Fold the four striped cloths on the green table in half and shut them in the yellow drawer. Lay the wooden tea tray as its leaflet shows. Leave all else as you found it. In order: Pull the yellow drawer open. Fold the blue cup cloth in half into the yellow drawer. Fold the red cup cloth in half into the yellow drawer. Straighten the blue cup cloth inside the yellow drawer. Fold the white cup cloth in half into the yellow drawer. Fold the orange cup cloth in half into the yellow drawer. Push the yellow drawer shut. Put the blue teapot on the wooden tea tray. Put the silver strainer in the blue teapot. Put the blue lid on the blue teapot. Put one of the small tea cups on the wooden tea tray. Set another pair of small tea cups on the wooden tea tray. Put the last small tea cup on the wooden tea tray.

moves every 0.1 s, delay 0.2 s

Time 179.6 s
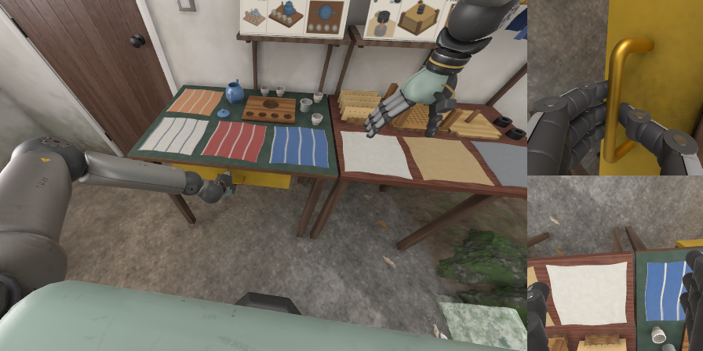C552 R587578349500600500401500514126t500425645i523574647m500574647r477574647e607502277 L462673378510571570510430570000t500507643i523493646m500493646r477493646e394570315

Lt500478486r500515493
hold
L500496493t500477485
L500496489
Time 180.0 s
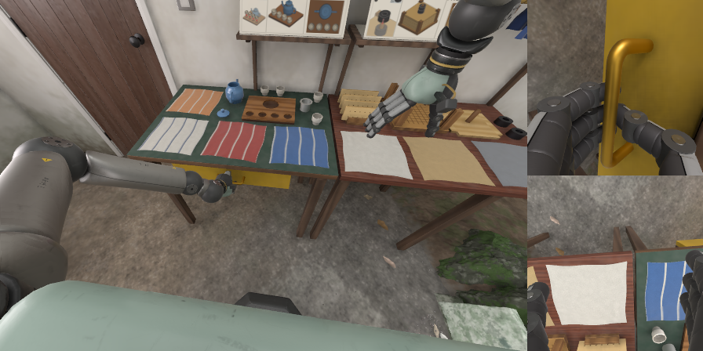C552 R586578348500600500401500514126t500425645i523574647m500574647r477574647e608502276 L462673379510571570510430570000t500504641i523496645m500494646r477496645e394570314

L499496485
L498496481
L498496479
L498496478
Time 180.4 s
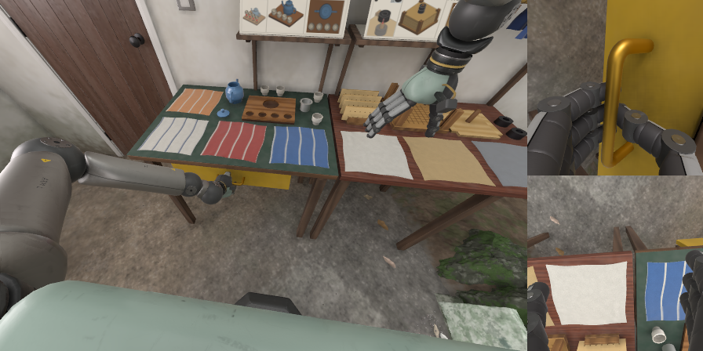C552 R586578348500600500401500514126t500425645i523574647m500574647r477574647e608502275 L462673377510571570509429570000t500504642i523496645m500493647r477496645e394571314

L498496477
L498496476e490505491
L498496476e489506490
L497496475
